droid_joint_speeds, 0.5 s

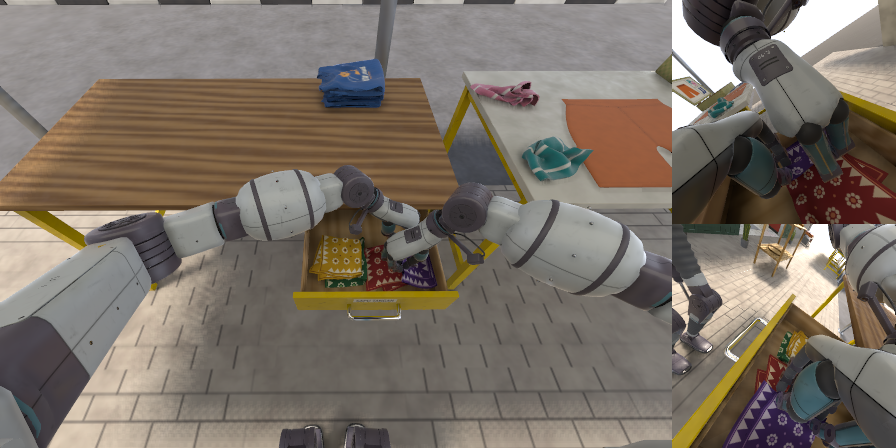R joints 60 58 -61 118 75 -62 -42, 507 -185 751, 3 -15 -99, 0 99 -15, 0, tips 22 51 151, 30 70 154, 6 69 153. L joints 76 22 -78 94 77 -47 -31, 589 -185 747, -2 -15 -99, 0 99 -15, 0, tips 23 -52 151, 29 -71 154, 6 -66 153. Torso joints 463. Base. Head 0 56. Camera 196 0 1409, 56 0 -83, 0 -100 0

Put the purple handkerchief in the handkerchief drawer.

[-0.01, -0.09, -0.04, -0.03, -0.10, -0.02, 0.07, 1.00, 0.000, 0.000, 0.000, 0.000, 0.000, 0.000, 0.000, 0.000, 0.000, -0.05, 0.06, 0.02, -0.01, 0.05, 0.04, -0.11, 1.00, 0.000, 0.000, 0.000, 0.000, 0.000, 0.000, 0.000, 0.000, 0.000, 0.000, 0.000, 0.000, 0.000, 0.00, 0.00]
